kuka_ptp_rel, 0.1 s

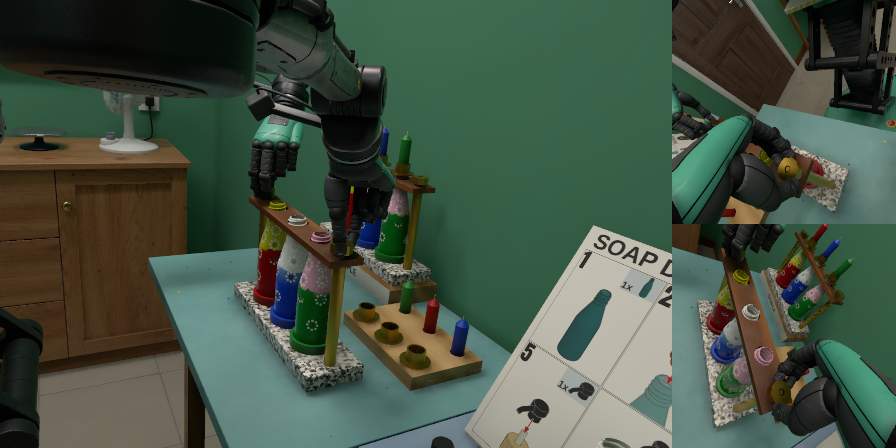R joints 104 57 -108 110 89 -43 5, 494 -132 207, -1 -1 -100, 67 74 -1, 20, tips 10 29 124, 24 64 125, 6 65 125, -10 43 56, -22 42 51. L joints 95 38 -97 74 129 -86 -94, 488 138 208, 0 1 -100, 59 80 1, 21, tips 15 -28 124, 24 -63 126, 5 -63 125, -10 -43 56, -22 -41 51. Torso joints 296. Base. Camera 184 -679 435, 46 83 -31, 89 -45 9

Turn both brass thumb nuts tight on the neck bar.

R: PTP_REL {A1 -0.29, A2 0.07, A3 0.43, A4 -0.38, A5 1.48, A6 -0.18, A7 -2.53}
R: GRIP(21.7)
R: SET_thumb({thumb_x 0.5, thumb_y -1.2, thumb_z 0.1})
L: PTP_REL {A1 0.04, A2 0.49, A3 0.08, A4 0.66, A5 -0.05, A6 0.75, A7 1.15}
L: GRIP(22.0)
L: SET_thumb({thumb_x -0.4, thumb_y 1.1, thumb_z 0.1})
L: SET_middle({middle_x -0.7, middle_y -1.0, middle_z 0.2})
